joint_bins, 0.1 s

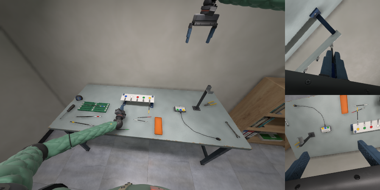R joints 124 47 -107 92 -67 97 -136, 800 -297 742, 0 0 -100, 0 100 0, 110. L joints 28 44 -67 98 -56 -54 52, 802 245 118, 100 2 -5, 3 54 84, 5. Torso joints 914. Camera 149 3 880, 74 3 -67, 4 -100 0

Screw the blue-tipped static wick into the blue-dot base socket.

128 128 128 128 128 128 128 255 133 129 120 127 125 123 89 1 128
